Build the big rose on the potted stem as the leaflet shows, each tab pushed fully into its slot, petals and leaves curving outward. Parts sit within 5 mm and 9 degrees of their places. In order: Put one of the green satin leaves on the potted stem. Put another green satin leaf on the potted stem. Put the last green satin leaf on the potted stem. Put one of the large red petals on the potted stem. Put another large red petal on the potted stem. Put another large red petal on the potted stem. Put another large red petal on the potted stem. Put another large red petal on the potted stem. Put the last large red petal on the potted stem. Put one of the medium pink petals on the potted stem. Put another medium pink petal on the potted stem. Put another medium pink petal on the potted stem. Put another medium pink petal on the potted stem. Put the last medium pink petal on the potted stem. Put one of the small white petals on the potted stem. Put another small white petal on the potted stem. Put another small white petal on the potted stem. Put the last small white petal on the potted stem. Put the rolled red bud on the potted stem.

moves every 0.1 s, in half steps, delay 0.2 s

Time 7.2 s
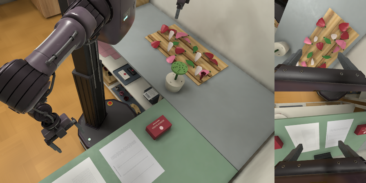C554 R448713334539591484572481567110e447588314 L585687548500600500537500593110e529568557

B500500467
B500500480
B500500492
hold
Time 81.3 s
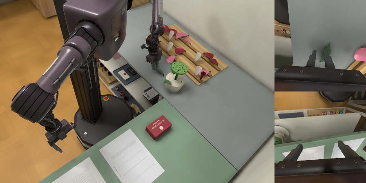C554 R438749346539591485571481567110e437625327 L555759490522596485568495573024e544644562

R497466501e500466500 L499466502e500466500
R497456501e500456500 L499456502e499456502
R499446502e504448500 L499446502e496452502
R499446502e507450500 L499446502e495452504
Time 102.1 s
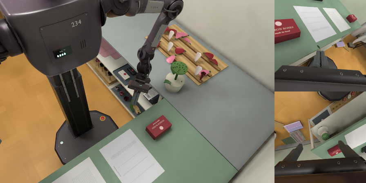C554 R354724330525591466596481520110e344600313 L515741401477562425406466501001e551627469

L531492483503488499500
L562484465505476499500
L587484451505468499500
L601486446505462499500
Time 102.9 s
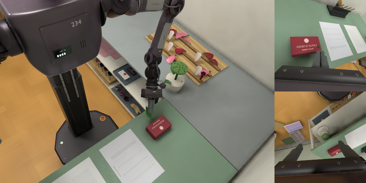C554 R354724330525591466596481520110e344600313 L542737386505566425412467465001e552624469

L610468458492448502500
L610462462487448502500e509504480
L611458468485446503500
L613456473482442503500
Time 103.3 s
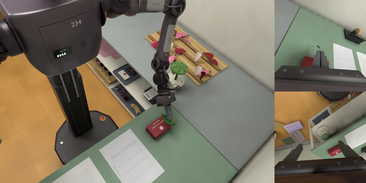C554 R354724330525591466596481520110e344600313 L567731375533563429433463436001e553624467

L610454483479440504500
L606452493476440505500
L600452503475440504500
L592452510472440504500
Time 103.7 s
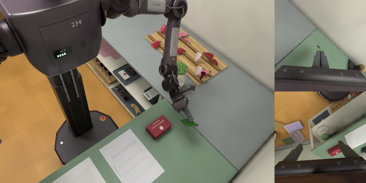C554 R355724330525591466596481520110e344600313 L592721369560554441467450420001e555626462

L587454518470442503500
L580458526468442502500
L572464535468442502500
L566466541468444502500
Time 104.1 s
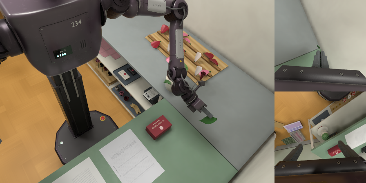C554 R354724330525591466596481520110e344600313 L613711371580546463505432427001e555627459

L558470548468444500500
L548476553468444500500
L540482558466442499500e498514492
L534484564467442497500
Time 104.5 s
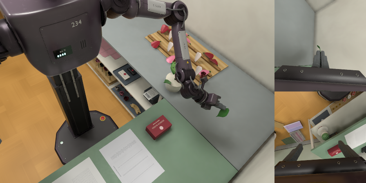C554 R354724330525591466596481520110e344600313 L627704380590542490533417454001e556630457

L525490568467444497500
L517496570469442498500
L509500572470442496500
L501506574472442493500
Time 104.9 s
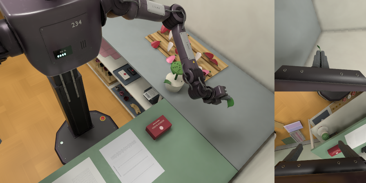C554 R355724330525591466596481520110e344600313 L635701394589541519543410494001e554634457

L492510574472440493500
L484516574475440492500
L474522575477440491500
L467524573477440491500
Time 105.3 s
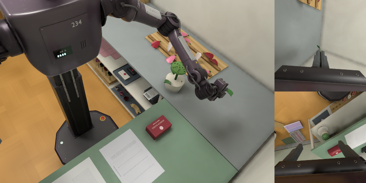C554 R354724330525591466596481520110e344600313 L635703411575546548533411533001e550644456

L459528571480438491500
L452532570483438490500
L444538564485438489500
L436542562489436491500
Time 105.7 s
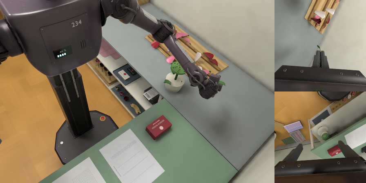C554 R354724330525591466596481520110e344600313 L627710427550551570505418557001e544652454

L427546557492436490500
L421552551495436493500
L415558546499436495500
L416560537501440494500
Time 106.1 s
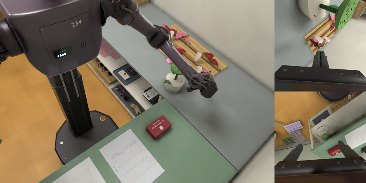C554 R355724330525591466596481520110e344600313 L613720440516555582470424557001e539659451

L435558524503454495500
L457548514503470499500
L478526506
L494508503500498500500
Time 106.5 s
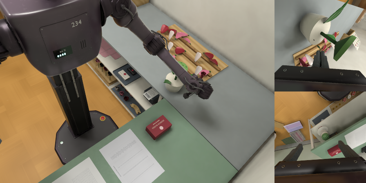C554 R354724330525591466596481520110e344600313 L597733448484554582448425540001e536665444

hold
L499498502
L499500502498500499500
L503508506497500498500
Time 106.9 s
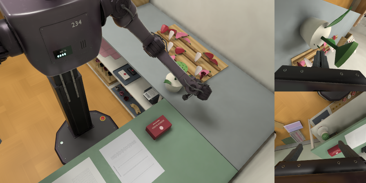C554 R354724330525591466596481520110e344600313 L595736448481554582447424538001e535665441

L505516507494500499500
L503512506
L501504503
L499508502
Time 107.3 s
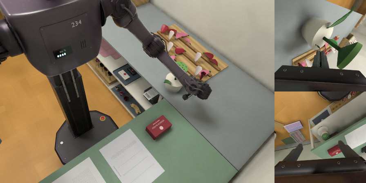C554 R354724330525591466596481520110e344600313 L596738449481556580446426540001e535666441

L499516502
L500518500
L497520501
L495518504
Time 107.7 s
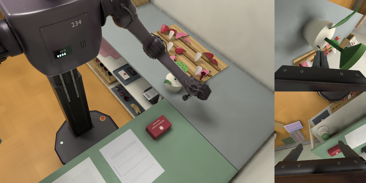C554 R354724330525591466596481520110e344600313 L596740449482556581446426540002e535666439

hold
hold
hold
L499500502
L499498502500502500517
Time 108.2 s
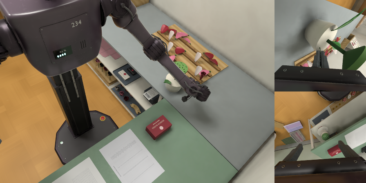C554 R354724330525591466596481520110e344600313 L596742449482556580446426540001e536666436

hold
hold
L502498501
hold
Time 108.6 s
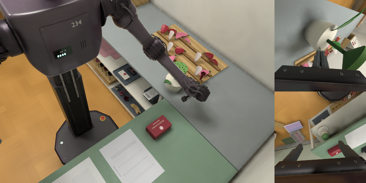C554 R354724330525591466596481520110e344600313 L596742449482556581446426540005e535666437

hold
L498498499
L501488487
L505476475
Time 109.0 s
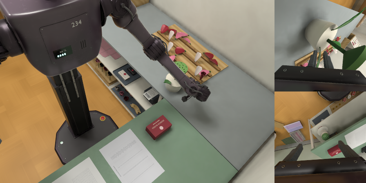C554 R355724330525591466596481520110e344600313 L596742448482556581446426540018e536666436

L515468470498506499500
L524466470496514500540
L545464471490532497540
L565464473484550495540
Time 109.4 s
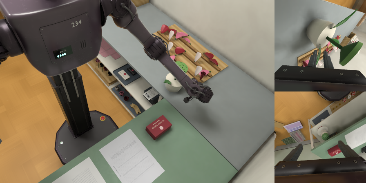C554 R354724330525591466596481520110e344600313 L599737442485557581447426543018e536665436

L573466473482558494540
L573470473482560494535
L572472472482560494500
L569474473483556493500
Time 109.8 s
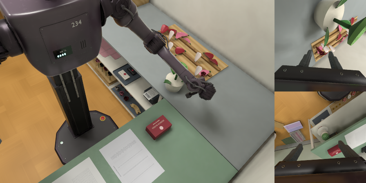C554 R354724330525591466596481520110e344600313 L613729435517566573467434568058e536664446

L555478477487544495500
L540484484490532497500
L520492493495518497500
L504498500
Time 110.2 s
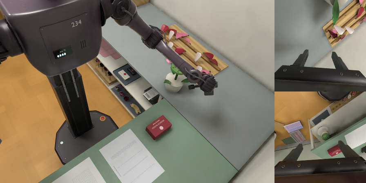C554 R354724330525591466596481520110e344600313 L627724429544572553493443582072e534663454

hold
hold
hold
B498507500
B494518500
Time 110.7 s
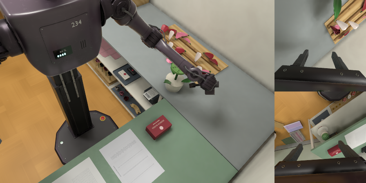C554 R355724330525591466596481520110e344600313 L628724429547573550497445583072e533664455

L501502505 B489531500
B485542501
B483550501
B482554501
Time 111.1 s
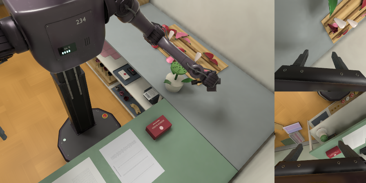C554 R360725337526591467596480520110e348600320 L633723436547572550497444583072e537664462

B481555500
B482554500
B484549500
B486541501
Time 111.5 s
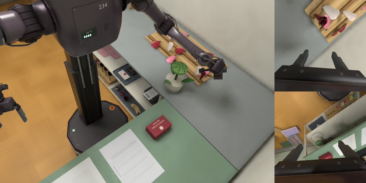C554 R375724360525591466596481520110e363600340 L649724459547573550497445583072e551664483

B489531501
B493519500
B498507501
B500500508
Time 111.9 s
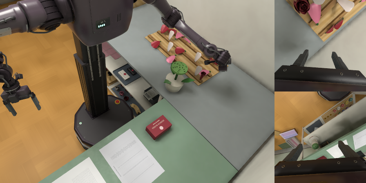C554 R385723375525591466596481521110e374600356 L659724475547573550497445583072e562663499

B500498521
B500499536
B500500548
B500501557
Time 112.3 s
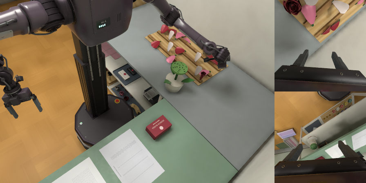C554 R388724370527591468595480525110e378600355 L657723482545572553493444583072e561663504

B500501565
B500501570
B500500571
B500500570
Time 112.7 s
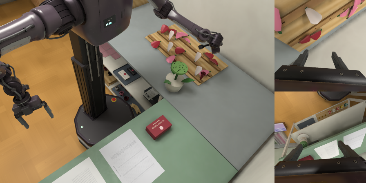C554 R406724359532591473589481542110e397600342 L650724519534573560478445580072e552663520

B500500567
B500500559
B500500550
B500500538
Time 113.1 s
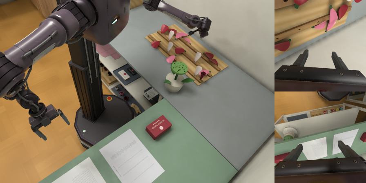C554 R428724349537591481578481560110e423600331 L632724557521573566461445574072e537664538

B500500525
B500500512
hold
hold
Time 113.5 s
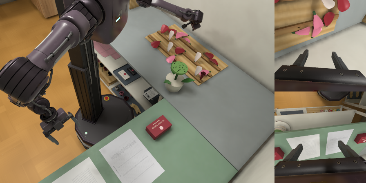C554 R440724346539591485571481568110e439600327 L621724574514573567454445569072e526664547

hold
hold
L488522472488516505500
L476544442473532510500
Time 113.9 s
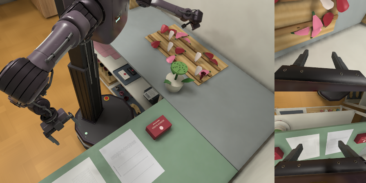C554 R440724346539591485571481568110e440600327 L621724574514573567454445569072e526664547

L465558424464544514500
L463566413460550516500
L458574409460550516500
L461576412461548515500
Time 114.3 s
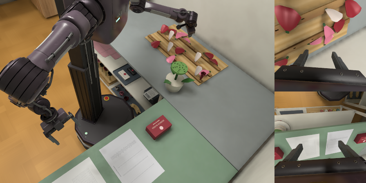C554 R440724346539591485571481568110e440600327 L615734561522586545479459589072e516671542

L469570431468538511500
L481556454477526507500
L490532478488514505500
hold
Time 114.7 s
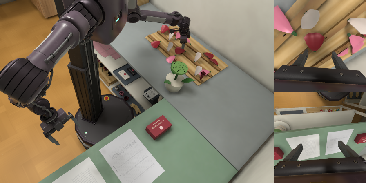C554 R440724346539591485571481568110e440600327 L608750544522597514513483598072e509679527

L497500501
hold
L499502502
L501514498
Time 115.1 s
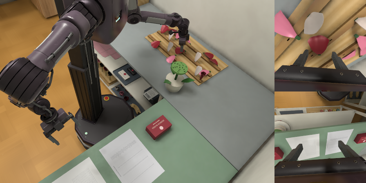C554 R440724346539591485571481568110e440600327 L607753542521597510517486597072e509679525

L501526494500498500500
L502530497
L502526501
L501518503
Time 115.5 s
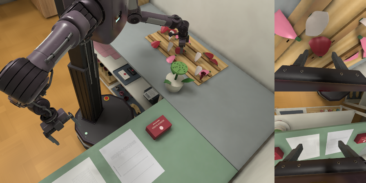C554 R440724346539591485571481568110e440600327 L607757541521597510516486598072e510679525

L501512503
L499506502
hold
hold
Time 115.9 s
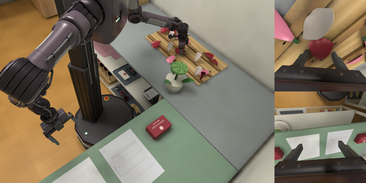C554 R440724346539591485571481568110e440600327 L608761541521597511516486598072e512678526

L499500502500500500463
hold
hold
hold
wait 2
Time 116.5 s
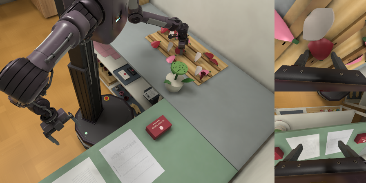C554 R440724346539591485571481568110e440600327 L608761541521597511516486598061e512678526

L497496501
L497486501
L500476500
L499466502
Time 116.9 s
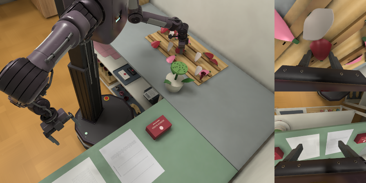C554 R440724346539591485571481568110e440600327 L608760541521597511516486598051e512678526

L499462502
L499476502
L499492502
hold
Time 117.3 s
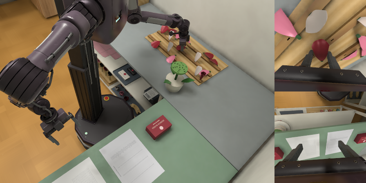C554 R440724346539591485571481568110e440600327 L608753541521597511516486598042e510679525

hold
L496468486503516499500
L495436469508532498500
L492426454513548498500
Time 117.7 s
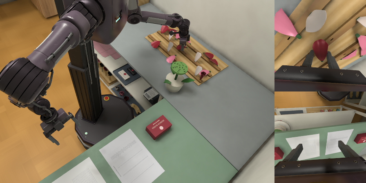C554 R440724346539591485571481568110e440600327 L608752541521597510518486597039e510679525

L492426442515560497500
L492432438518564497500
L492442438521564496500
L492446438524564498500
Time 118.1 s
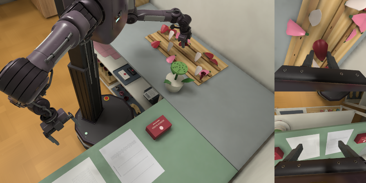C554 R440724346539591485571481568110e440600327 L606736529528595511553475581038e505679526

L492450438524564498500
L492454438527562497500
L492456438530560497505
L492458438530560497500
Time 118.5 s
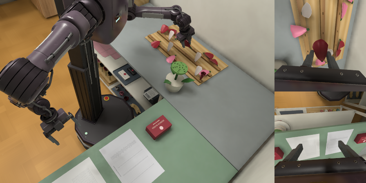C554 R440724346539591485571481568110e440600327 L604724515537592513583461540038e502678531

L492460438532560498500
L494462439533558499500
L495464437533556499500
L493468436534556497500
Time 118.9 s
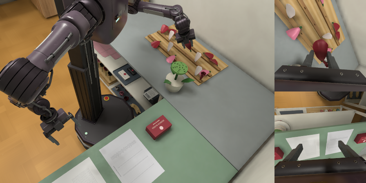C554 R440724346539591485571481568110e440600327 L603715501546587517589455488038e508673541

L492470438537556496500
L492472438539554497500
L492476435540554498500
L492480435541552496500
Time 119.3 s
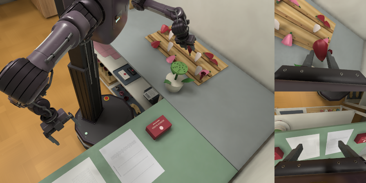C554 R440724346539591485571481568110e440600327 L601708486556580519572464440038e520668544

L492484435541552496500
L492492435543550497500
L492502438541548496500
L493516449533538499500
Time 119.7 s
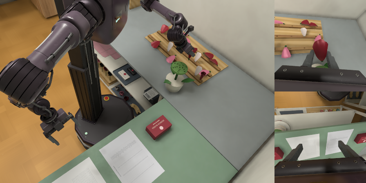C554 R440724346539591485571481568110e440600327 L599704471566572519540488409038e533665539

L494526466523526500500
L496518484512512500500
hold
hold
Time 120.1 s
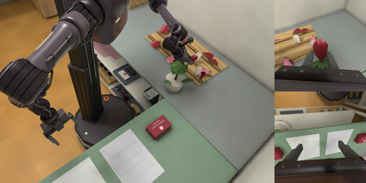C554 R440724346539591485571481568110e440600327 L598707461573566518515510402038e545661531

L498498503
hold
hold
hold
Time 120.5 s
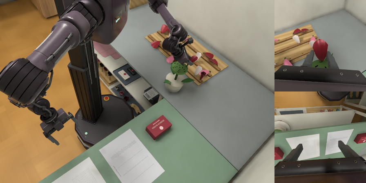C554 R440724346539591485571481568110e440600327 L598708461572567518515510402038e545661530

L500498504
hold
hold
hold
L499506502500502500500
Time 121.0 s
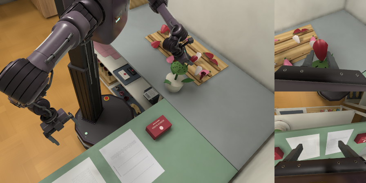C554 R440724346539591485571481568110e440600327 L598708461572567518515510402038e545661531

L499514502498502499500
L500518504
L500518504
L495522504
